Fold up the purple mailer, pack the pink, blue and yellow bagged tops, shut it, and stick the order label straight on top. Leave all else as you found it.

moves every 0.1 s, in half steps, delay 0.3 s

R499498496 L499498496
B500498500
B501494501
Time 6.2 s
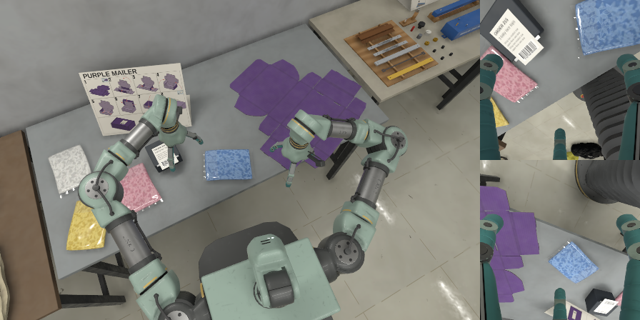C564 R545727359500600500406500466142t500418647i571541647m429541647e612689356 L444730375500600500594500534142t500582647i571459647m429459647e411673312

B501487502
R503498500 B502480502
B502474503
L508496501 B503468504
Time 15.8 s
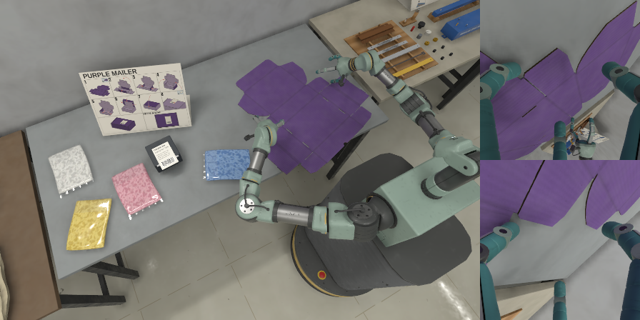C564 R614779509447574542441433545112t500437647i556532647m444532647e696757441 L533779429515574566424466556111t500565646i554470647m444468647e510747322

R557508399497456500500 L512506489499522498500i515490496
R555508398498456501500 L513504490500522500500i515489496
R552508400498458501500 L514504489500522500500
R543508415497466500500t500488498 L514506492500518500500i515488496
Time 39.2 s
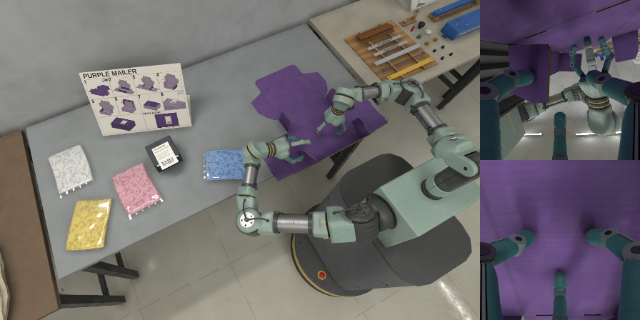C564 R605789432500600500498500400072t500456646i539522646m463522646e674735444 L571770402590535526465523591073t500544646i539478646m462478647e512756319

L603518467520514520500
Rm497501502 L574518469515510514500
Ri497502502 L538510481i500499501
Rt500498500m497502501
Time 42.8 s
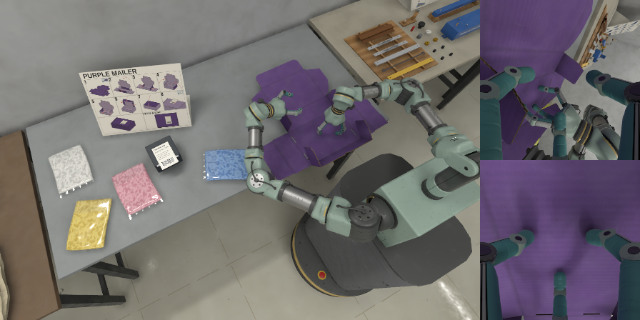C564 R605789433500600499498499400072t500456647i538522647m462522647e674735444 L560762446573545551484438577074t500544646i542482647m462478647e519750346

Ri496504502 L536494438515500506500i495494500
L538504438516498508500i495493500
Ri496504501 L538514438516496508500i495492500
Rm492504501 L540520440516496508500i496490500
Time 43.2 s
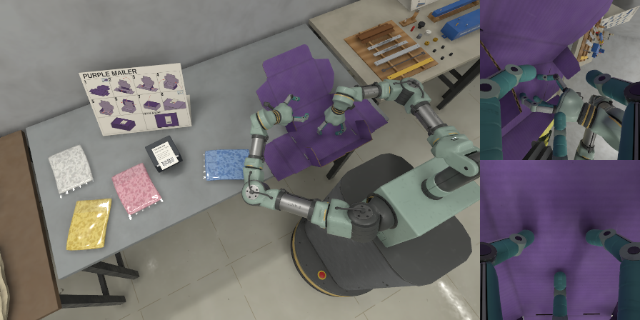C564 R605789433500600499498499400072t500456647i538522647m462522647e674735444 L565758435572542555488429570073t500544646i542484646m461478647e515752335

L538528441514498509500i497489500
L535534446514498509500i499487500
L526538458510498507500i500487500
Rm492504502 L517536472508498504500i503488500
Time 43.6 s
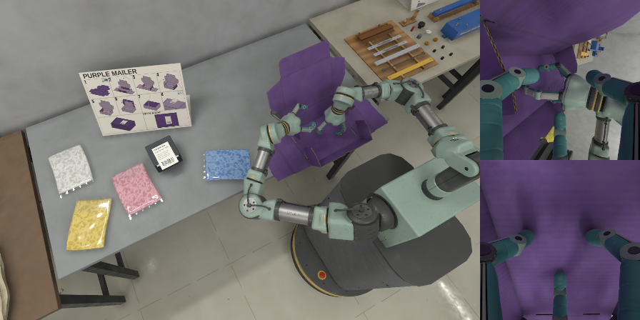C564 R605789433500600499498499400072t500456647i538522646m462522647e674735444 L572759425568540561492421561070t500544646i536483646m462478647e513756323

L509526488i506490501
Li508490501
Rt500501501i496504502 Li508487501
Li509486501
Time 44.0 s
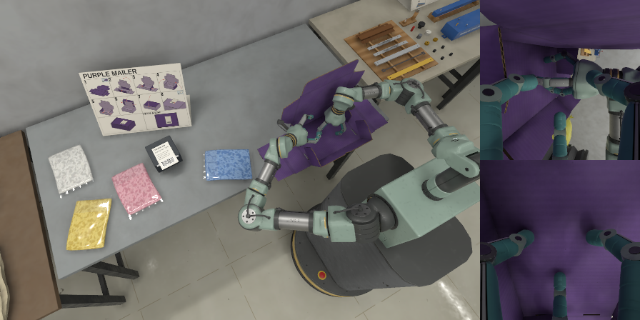C564 R605789433500600500498500400073t500456647i538522646m462522646e674735444 L576763418565539566496416554068t500544646i531480646m462478647e512758316

Li510485500
R500520497 Li511485500
R500480497m491504502 Li512485500
R509436498496500505500 Li513484500
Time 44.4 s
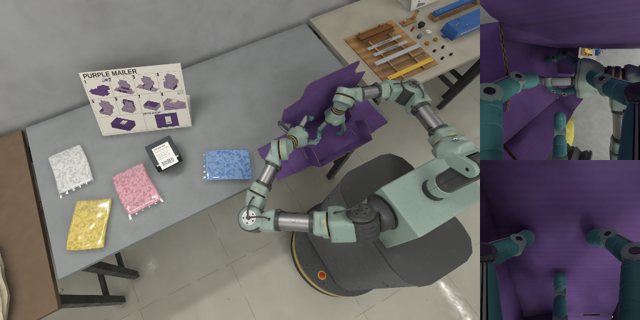C564 R605789433500600500498500400072t500456647i538522646m462522646e674735444 L576763418564539566497415553069t500544646i533481646m462478647e512758316

R527394499489500521500t500500499i499501500m495503501 Li514484500
R557374499479502541500t500499499i502497499m505498499e615496516 Li516483500
R587382499466502564500i503497499m507497499 Li517482499
R603396500456500578500i503498499m506497499 Li518482499
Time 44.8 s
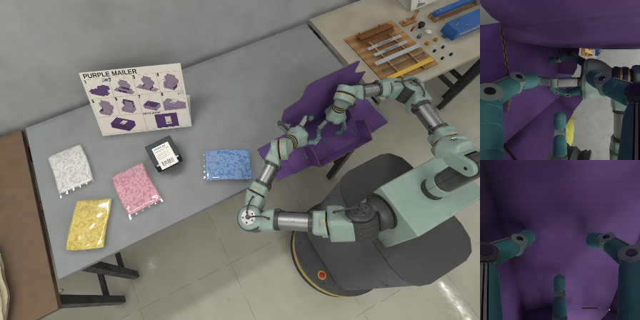C564 R606780432497600497499497400077t500457647i535526648m454526648e677731445 L576763418565539566497416554068t500544646i532481647m462478647e512757316

R603416497452500586500 L501516502
R590440490452500589500m502499499e683618434 Li518482498
R567472476450500590500e668612413 Li518482498
R546498465450498590500e653594401 Li518482498
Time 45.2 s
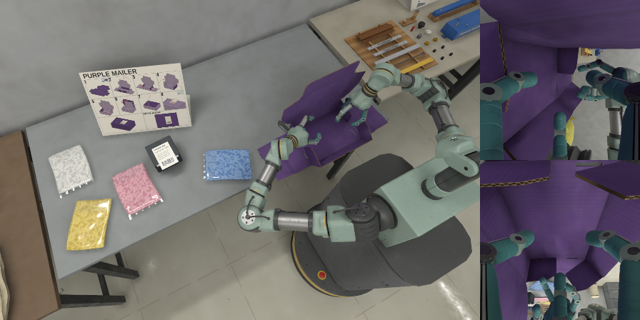C564 R621760431455586475505474403074t500456647i538523647m461523647e709742444 L577763418564539566497416553070t500544646i535479647m462478647e512757316

R534512459448500590500e631578395 Li518482498
R524520469455502579500e592566410 Li519482498
R506530495470504550500e540550444
R490532520
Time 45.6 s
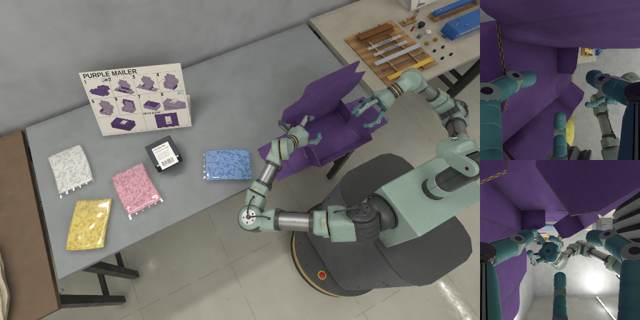C564 R630756425420539455526454415073t500456647i538523647m462522646e737760427 L577763418564539566497416553071t500544646i536479647m462478647e512757316

R477524535 Li519481498
R472516539
R470514540 Li519481497
R471516542500500500500i500499500 Li520481497
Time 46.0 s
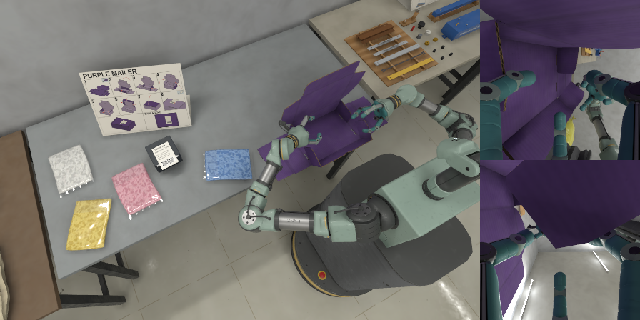C564 R630761426413514453535451421073t500456647i538523647m462522646e741767421 L577763418564539566497416554072t500544646i537479647m462478647e512757316

R471520542
R474524535
R481526525i504498500
R487526512i505498500
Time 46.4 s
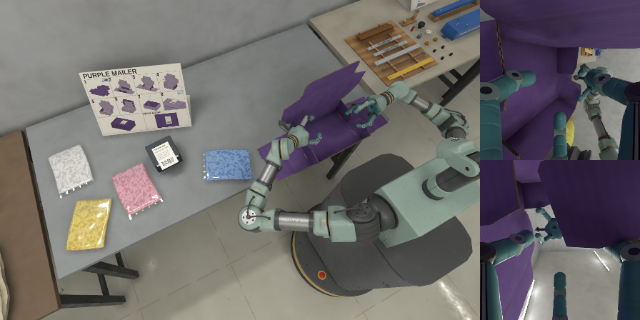C564 R625763434413514452536450421071t500456647i535524647m462522646e734768425 L577763418564539566497416553072t500544646i537479647m462478647e512757317

Ri507498500 Li521480497
Ri509498500
Rt500496500i511498500
Rt500495500i512498500
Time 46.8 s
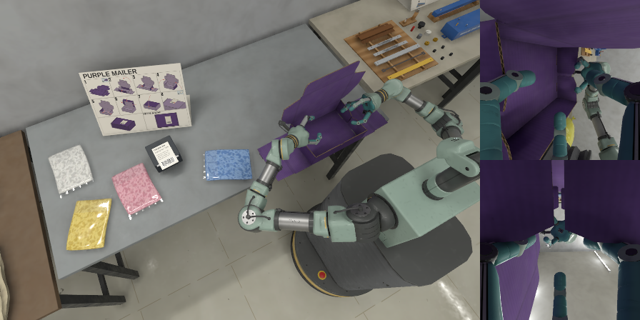C564 R623766437413514452535451421067t500459646i532522646m462522646e730769426 L577763417564539566497415553072t500544646i538478647m462478647e512757317

Rt500494501i513499500
Rt500493501i514499500
Ri515500499 L492508499
Rt500493500 L487480490
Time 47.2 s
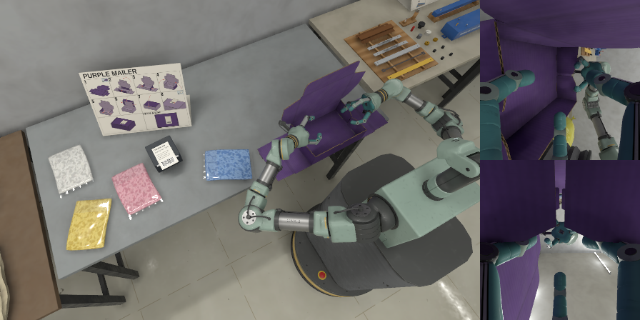C564 R623766438413515453535451420067t500459646i533521646m462522646e730769426 L577763417564539566497415553072t500544646i538478647m462478647e512757317

Ri516501499 L474456469
Ri516501500 L455448431
R501516494t500493500i515501500 L441458396498498491500i503495499
L441486376497490482500i487513502
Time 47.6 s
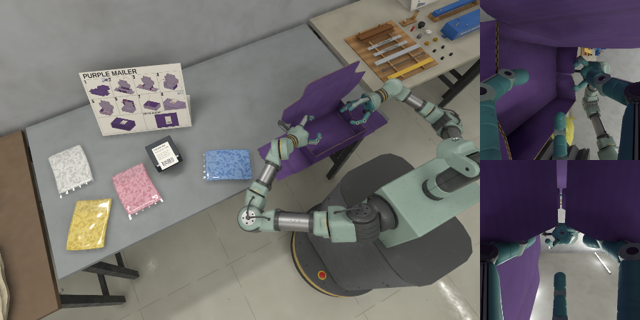C564 R622765438413515453535451420070t500457647i536521646m462522646e730769426 L575760416565540565496416555085t500544646i552464646m461478647e511755315

Ri514500499 L451510382495484474500i483517502
L465524408495484474500i485516502e511438366
L479526436495486476500
Rt500496499 L488526454494488479500
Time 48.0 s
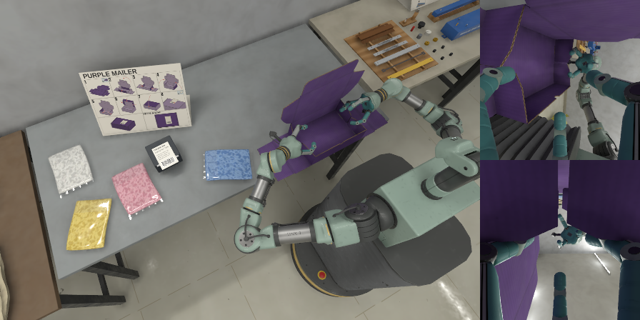C564 R622765438413516453535451420072t500455647i538522647m462522646e730769426 L565756396565535568486418556080t500544646i547470646m461478647e509746289

L490524457494488479500
L490522457494488479500
Rt500495500i515500499 L492522456494488479500
L491524459494488479500
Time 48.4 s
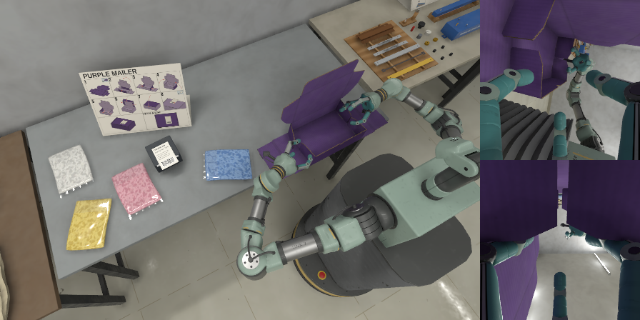C564 R622765438413516453535451420072t500456646i538522647m462522646e730769427 L561761385563528572470423556073t500544646i539478647m461478647e512736274

L491524459495488481500
L490522460497488482500
L489520458497486482500
L489520458497486482500
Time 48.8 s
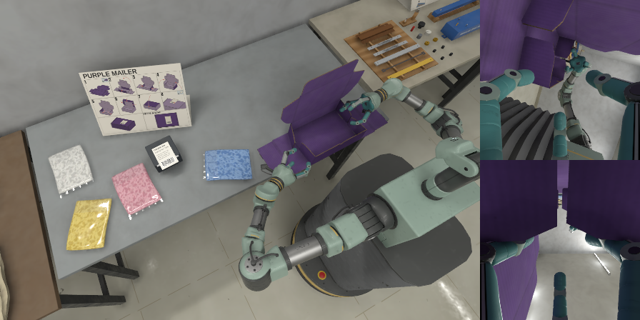C564 R622765438413516453535451420072t500455646i538522647m462522646e730769427 L559765378561523576456430556073t500544646i538478647m461478647e513724269

Rt500496501 L487524457495486481500
L484542436494482469500
Ri515500499 L478564414491474459500
L482590416491474462500
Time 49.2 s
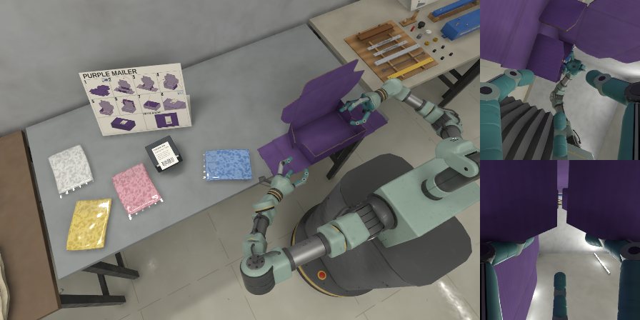C564 R622765438413516453535451420073t500455646i538522647m462522646e730768427 L556769370556518581444437553073t500544646i538478647m461478647e514717267

L490608440492480473500
Rt500497500 L503622470496490485500
L508622491
L505596514
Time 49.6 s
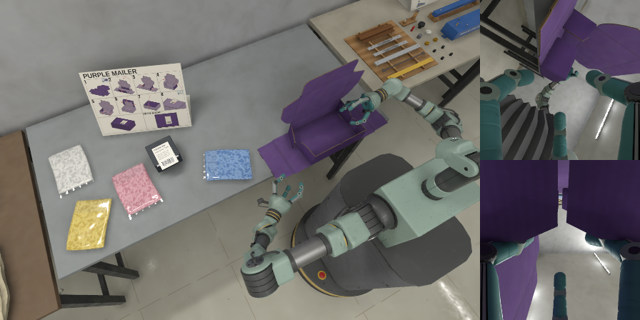C564 R622765438413516453535451420073t500455647i538522647m462522646e730769427 L552784357547511588424454546073t500544646i538478647m461478647e515720266

Ri515501499 L499560531
L491524544
L486500548
Rt500497499 L485464534496506511500
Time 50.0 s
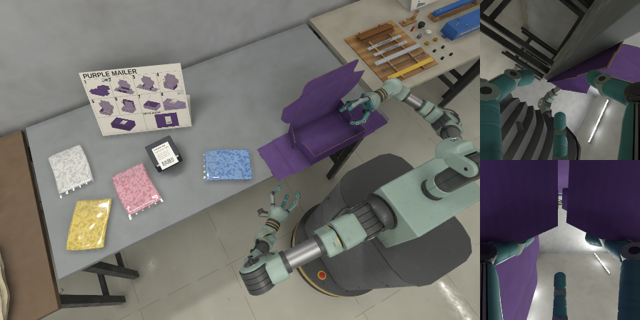C564 R622765438413516453535451420073t500455647i538522647m462522646e730769427 L553802358546510588422457545073t500544646i538478647m461478647e515739268

L488426517492512519500
L493398508492522529500
L500392507494532535500
Ri515500499 L505400516500542540500
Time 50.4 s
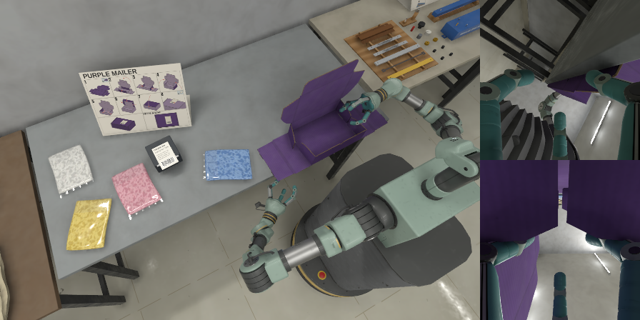C564 R622765438413516452535451420072t500456646i538522647m462522646e730769427 L550798364548514587426454549073t500544646i538478647m461478647e514736268

Ri515500499 L508412524504546542500t500500501
L511428532509548546500
Ri510499499m501500500 L512440536513548548500
Rt500504500i496495499m506496499 L513454540517546550500
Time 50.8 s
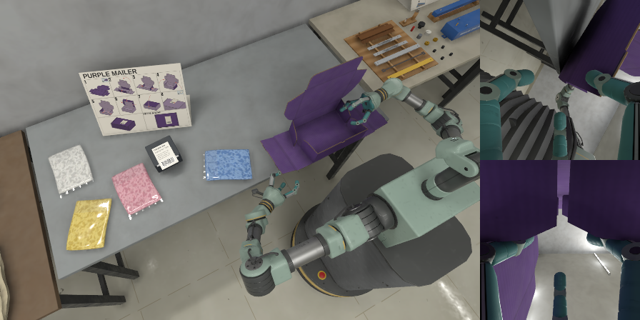C564 R622765438413516453535451420074t500455646i540524647m462522646e730768427 L551781366562528574451440563073t500544646i538478647m461478647e514722267

Rt500510499i487490498m512493498 L513462543520544550500t500502500
Rt500515497i481485495m518489495 L511468544523544550500t500503500
Rt500509499i489489498m509495498 L512470546523544550500
Rt500499501i500497500m500500501 L521470551525544549500t500504501
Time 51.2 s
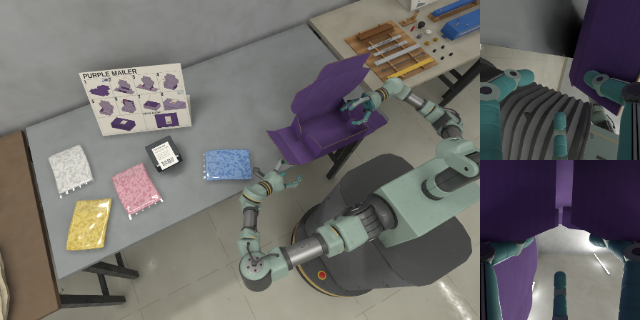C564 R623765438413517453535452419065t500459646i534524646m467519646e731768427 L553772373570541558491424565071t500542647i538478647m461478647e512729271

Rt500492502i507502502m492504502 L532470561525546546500
Rt500491502i509503502m491505502 L542472569524550545500t500503500
Rt500492502i508503502 L543474570523550543500
Ri507502501m495503501 L533482550517536532500
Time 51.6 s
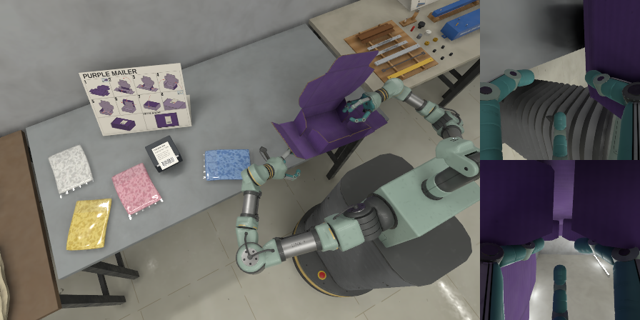C564 R623765439413517454534454418047t500467645i526517644m473515645e731768426 L555767381570554546530419550073t500544647i538478647m461478647e510743285

Rt500496501i507501501m496503501
Ri504502501m496503501 L508496501t500499500
Rt500497500i505503501m495503501
hold
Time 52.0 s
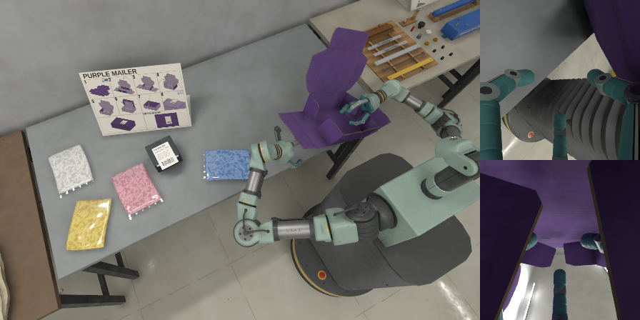C564 R622768438413516453535451420063t500459647i533520646m466519646e730770426 L560764391567564537556423531074t500546647i538478647m461478647e508747303

Rt500498500m498501500 Lt500499500
hold
hold
L504498499
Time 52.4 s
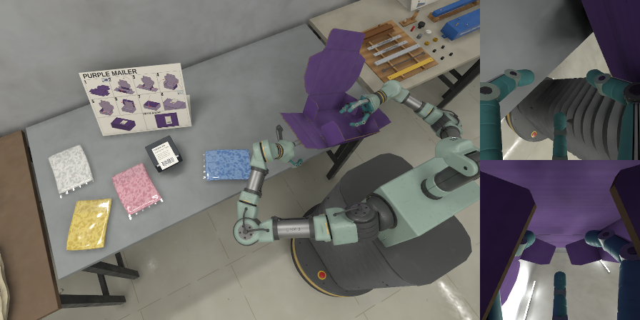C564 R622768437413515452535451421072t500456647i538522647m462522647e730770425 L561763391567564537556423530073t500545647i538478647m461478647e508747303

hold
hold
L502498499t500499499
hold
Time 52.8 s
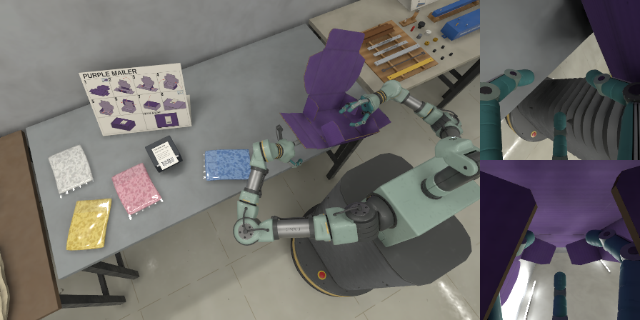C564 R622768437413515452535450421072t500456647i538522647m462522647e730770425 L561764391568564537556423530073t500544647i538478647m461478647e508747304

hold
R498496497 L493504478492486489500
R496494495 L485512456486474478500t500501500
R492494493 L478518441481464469500
R493494490 L478518439482462466500
R492494493 L482518443482462466500t500501501
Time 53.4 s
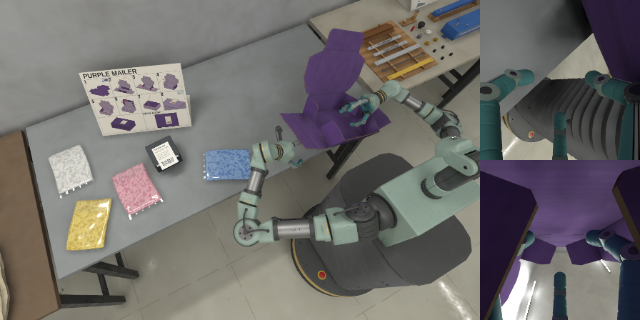C564 R622768438413514452535450421072t500456647i538522647m462522647e730770426 L560765388568562539549421537072t500543646i538478647m461478647e508747298

R494494495 L485520451481464465500
R492494496 L491522459482466463500t500501501
R492494493 L495522464481466462500
R492496493 L497520467484466462500
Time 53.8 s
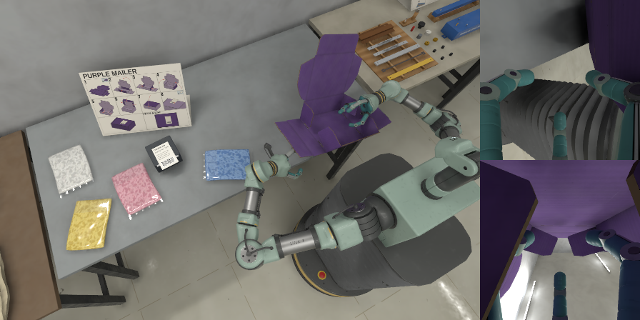C564 R620767436413514452535450421072t500456647i538522647m462522647e729770426 L556768378570552549521419555073t500544647i538478647m461478647e511740279

R492496493 L497520467484466462500
R492496493 L499524468484466462500
R492496493 L499528468483464460500
R492496493 L497534470485464461500t500500499
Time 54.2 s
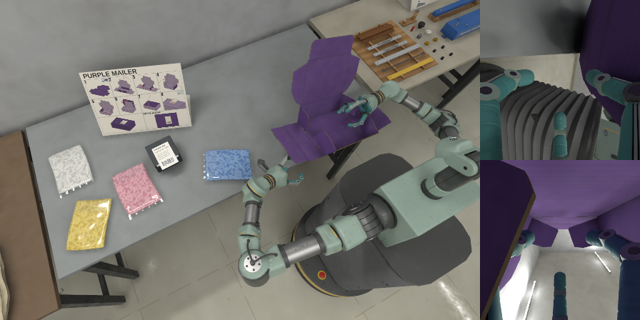C564 R619766435413515452535451421072t500456647i538522647m462522647e728770426 L555772372570541559489425565073t500545647i538478647m461478647e512728270

R490496493 L498542471487462462500
R488496491 L499552476492462463500
R487496490 L503560478496462465500
R488498491 L503564478500466470500
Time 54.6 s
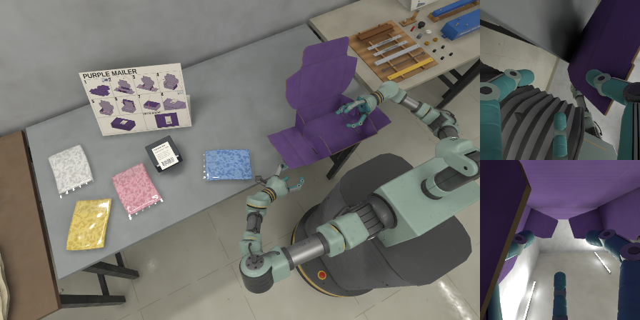C564 R617766435413515452535451421072t500456647i538522647m462522647e727770427 L554778368564531571458437566073t500545646i538478647m461478647e514720268

R490498493 L504558472500472477500
R494498495 L503540460500482487500
R496498495 L500518450501490494500
L498504461
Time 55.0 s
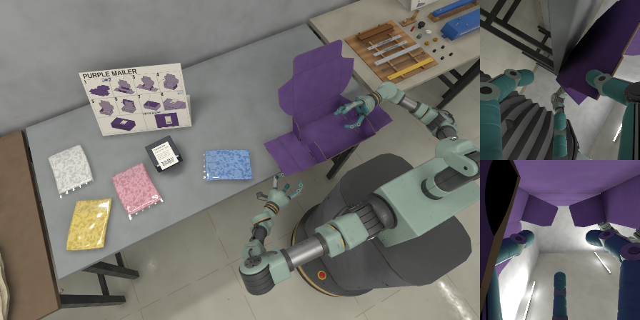C564 R614765433413515452535451421072t500456647i538522647m462522647e726771427 L554789364552520583433449555073t500545646i538478647m461478647e514727267

R500500497
hold
L502496499
hold
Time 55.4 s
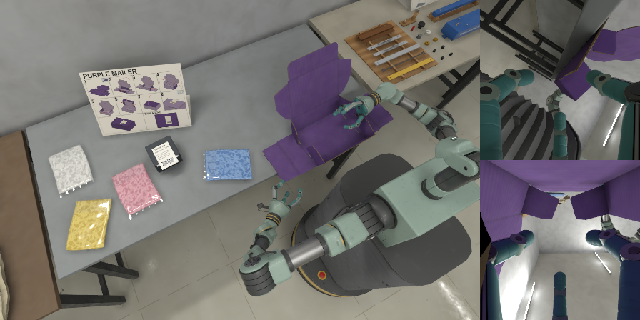C564 R614765433413515452535451420072t500456647i538522647m462522647e725771427 L554792357549519585430451551073t500545646i538478647m461478647e514725266

L505488496
L517448490504494492500
L529402488509490488500
R503498500 L529384525510500497500
L520396570509512516500
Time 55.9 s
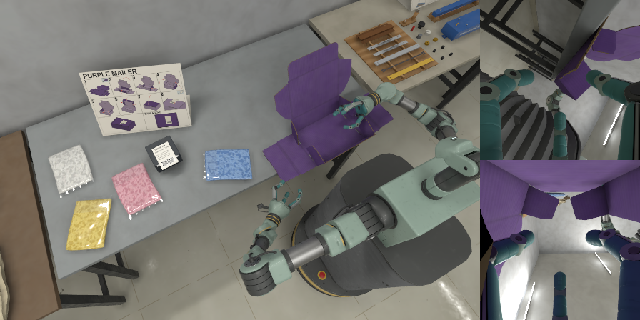C564 R613765433413515453535451420072t500456647i538522647m462522647e725771427 L554791357549519585430451551073t500545646i538478647m461478647e514722266

L510428590507520522500
L503454580504518522500
L500470566505516519500
L500474560505514519500
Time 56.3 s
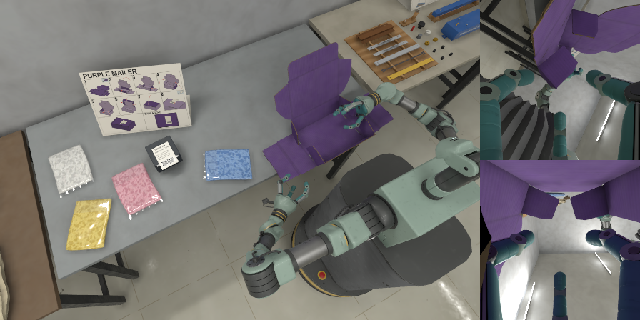C564 R614765433413515453535451420072t500456647i538522647m462522647e725771427 L558773363550515585431447550073t500545646i538478647m461478647e515714266

L501474557503514518500
L500476553502512516500
L496478548502510513500e495576516
L497480545502508513500
